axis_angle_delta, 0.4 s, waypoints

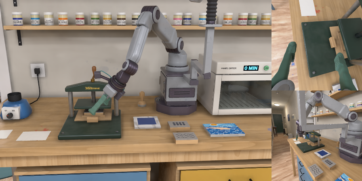R 388 329 137, 57 -25 -78, -39 -92 1, 100. Camera 302 1317 491, -6 -96 -28, -100 6 0

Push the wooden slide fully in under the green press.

done
